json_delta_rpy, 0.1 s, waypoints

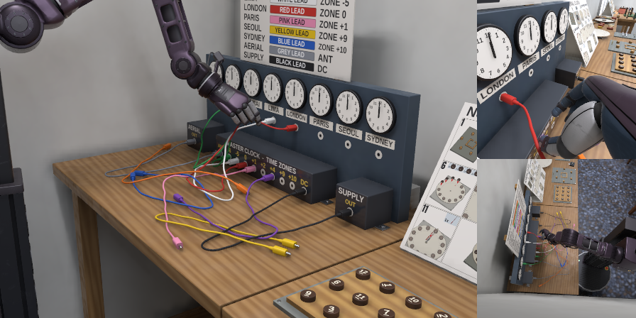R -8 -658 164, 18 -58 -79, -95 -30 0, 18, tips 12 18 104, 13 60 105, 5 37 62, -8 34 55, -18 33 50. Base. Camera -1219 -131 492, 88 -36 -31, -38 -93 0

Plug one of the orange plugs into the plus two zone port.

{"arm": {"position": {"x": 0.8, "y": -0.6, "z": 21.3}, "rotation": {"roll": 0.2, "pitch": 0.1, "yaw": -0.2}, "thumb": {"thumb_x": 0.3, "thumb_y": 1.1, "thumb_z": 0.1}, "index": {"index_x": -0.7, "index_y": 0.3, "index_z": 0.1}, "middle": {"middle_x": 0.0, "middle_y": 0.2, "middle_z": 0.5}, "ring": {"ring_x": 0.0, "ring_y": 0.0, "ring_z": 0.1}, "little": {"little_x": 0.2, "little_y": 0.0, "little_z": 0.0}}, "base": {"forward": 0.1, "left": -0.2, "turn_left": 0.0}}
